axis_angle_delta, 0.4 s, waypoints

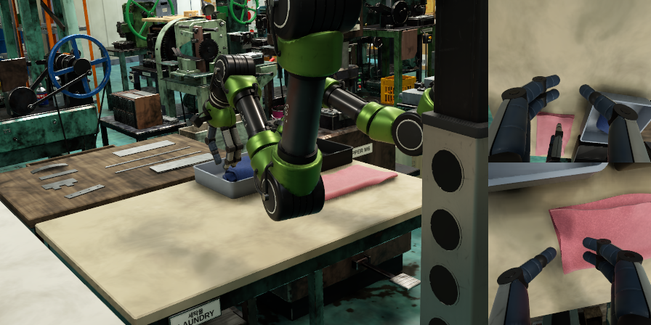R 591 -5 71, 2 -10 -99, 14 -98 10, 38, tips 0 -28 145, 12 27 146, -12 27 147. L 553 216 151, 1 0 -100, 97 26 1, 28, tips 0 23 145, 12 -22 147, -12 -22 147. Base. Camera -782 717 581, 88 -37 -29, -40 -91 -7

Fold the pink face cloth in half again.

right position: -0.1 0.1 -5.4; rotation: -0.09 0.08 0.99 1.9; gripper: 3.8; thumb: 0.0 0.0 0.0; index: 0.0 0.0 0.0; middle: 0.0 0.1 0.0
left position: -0.2 0.6 0.1; rotation: -0.10 0.99 0.13 0.4; gripper: 2.8; thumb: 0.0 0.0 0.0; index: 0.0 0.0 0.0; middle: 0.0 0.0 0.0
base: 0.0 0.0 0.0
